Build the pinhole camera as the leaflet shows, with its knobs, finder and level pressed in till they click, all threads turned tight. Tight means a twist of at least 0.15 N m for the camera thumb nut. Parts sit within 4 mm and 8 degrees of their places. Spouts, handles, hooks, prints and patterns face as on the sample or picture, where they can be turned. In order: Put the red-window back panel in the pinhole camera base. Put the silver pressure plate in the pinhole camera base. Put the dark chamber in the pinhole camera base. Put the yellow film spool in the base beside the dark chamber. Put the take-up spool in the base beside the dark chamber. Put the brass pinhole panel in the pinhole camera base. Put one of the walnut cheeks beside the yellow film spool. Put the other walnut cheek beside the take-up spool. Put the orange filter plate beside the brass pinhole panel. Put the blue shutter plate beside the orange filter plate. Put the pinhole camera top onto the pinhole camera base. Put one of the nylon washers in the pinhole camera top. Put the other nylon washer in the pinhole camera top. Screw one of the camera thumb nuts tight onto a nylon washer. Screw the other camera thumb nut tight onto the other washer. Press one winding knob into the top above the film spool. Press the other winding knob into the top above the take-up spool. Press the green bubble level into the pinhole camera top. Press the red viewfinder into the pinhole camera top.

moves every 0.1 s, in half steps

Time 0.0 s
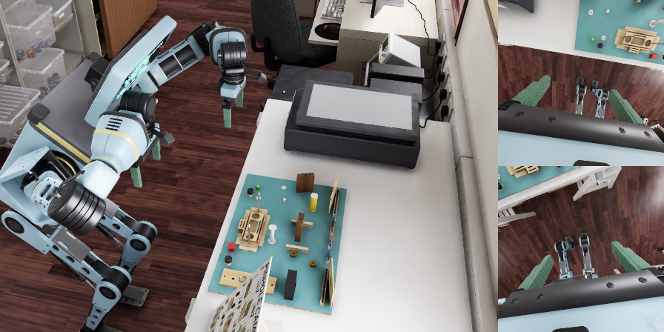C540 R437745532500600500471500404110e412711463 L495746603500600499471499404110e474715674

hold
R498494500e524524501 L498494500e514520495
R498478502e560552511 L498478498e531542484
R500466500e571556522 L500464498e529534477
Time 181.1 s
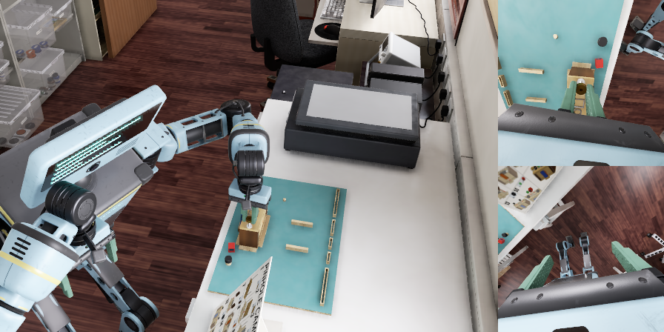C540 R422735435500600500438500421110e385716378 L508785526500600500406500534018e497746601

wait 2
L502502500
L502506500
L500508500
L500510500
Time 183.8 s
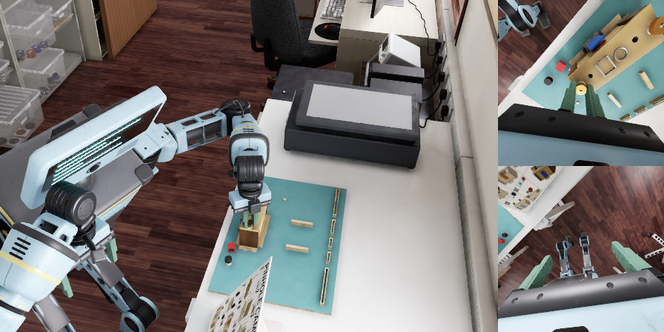C540 R422735435500600500438500421110e385716378 L509789526500600500596500527018e497747601

L500502498500616500500
L500502498500618500500
L500502498500618500500
L500502500500618500500
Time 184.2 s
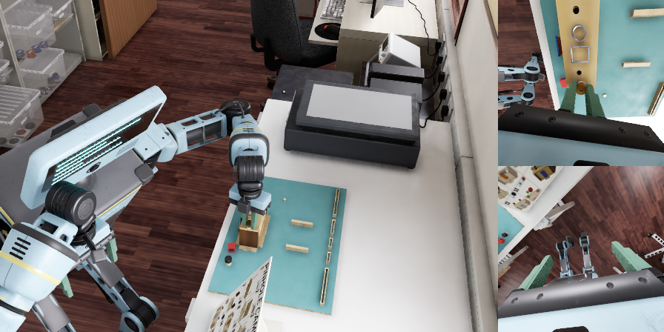C540 R422735435500600500438500421110e385716378 L509789526500600500583500444018e497747601

L500502498500618500500e500494500
L502502498500616500500
L502502500500616500500
L500502500500618500500
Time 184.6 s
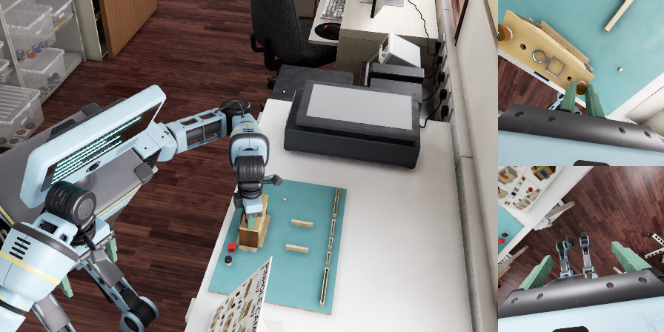C540 R422735435500600500438500421110e385716378 L509789526500600500511500401018e497746601

L500502498500618500500
L502502498500618500500
L502502498500618500500
L500502498500616500500
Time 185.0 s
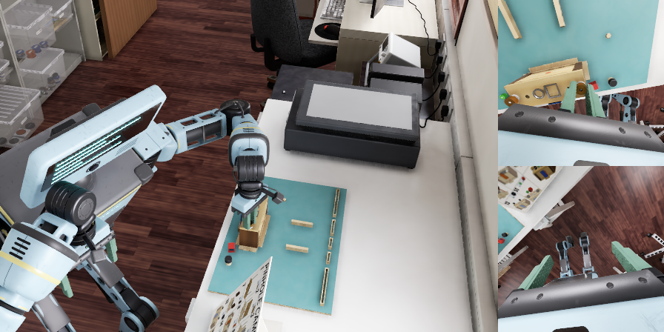C540 R422735435500600500438500421110e385716378 L509789526500600500431500428018e497747601

L500502498500608500500
L500502498500570500500
hold
hold
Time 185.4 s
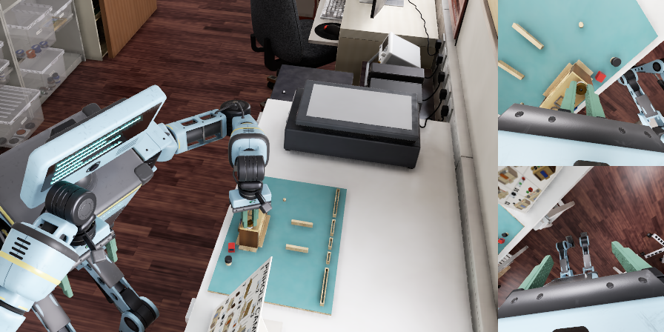C540 R422735435500600500438500421110e385716378 L509789526500600500404500472018e497747601

hold
L500500500
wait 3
L500500500500500500510
L500500500500500500507
hold
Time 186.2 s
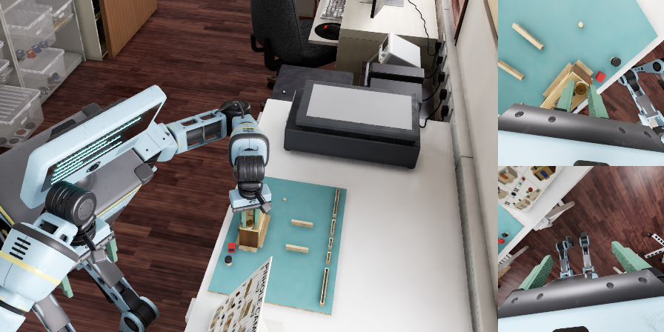C540 R422735435500600500438500421110e385716378 L509789526500600500404500472025e497747601

hold
L500500500500484500500
L502502498500440500500
L502502498500404500500
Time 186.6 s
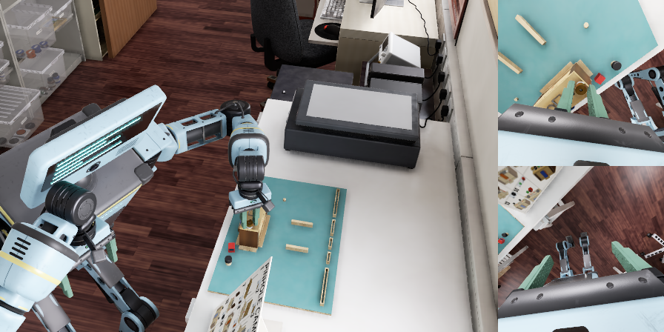C540 R422735435500600500438500421110e385716378 L509789526500600500412500453025e497747601

L500502500500392500500
L498502500500390500500
L500500500500390500500
L500500500500390500500
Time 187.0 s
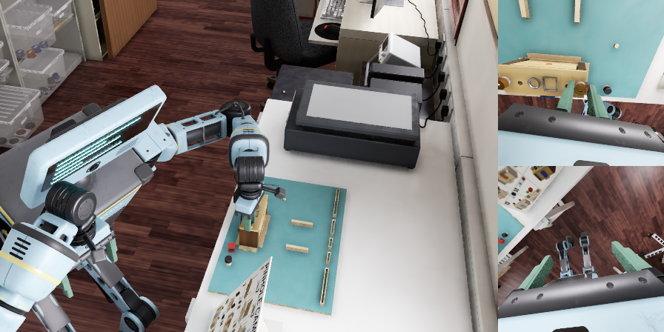C540 R422735435500600500438500421110e385716378 L509790526500600500474500404025e497748601

L500500500500388500500
L500500500500388500500e500492502
L500500500500390500500
L500498500500390500500
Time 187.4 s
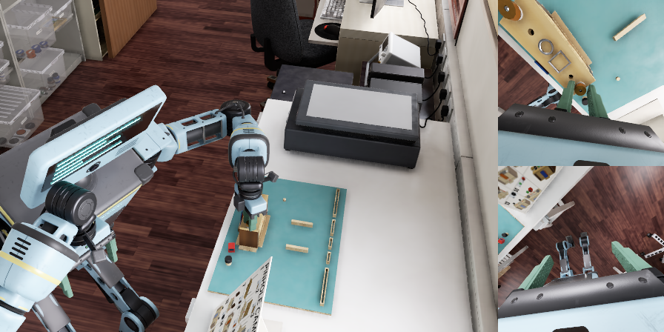C540 R422735435500600500438500421110e385716378 L509790526500600500554500416025e497747601

L500500500500388500500
L500500500500388500500
L500500500500390500500
L500500500500390500500
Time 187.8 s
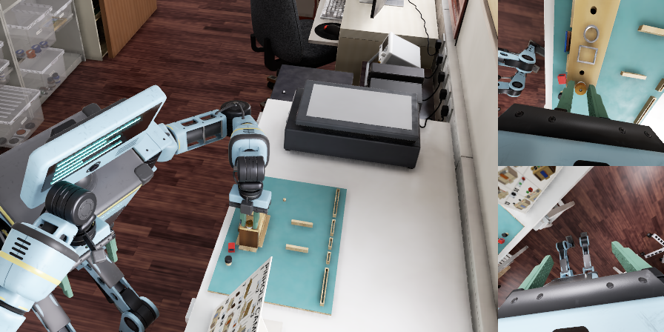C540 R422735435500600500438500421110e385716378 L509790526500600500599500483025e497748601

L500500500500388500500
L500500500500388498500
L500500500500390498500
L500500500500390500500
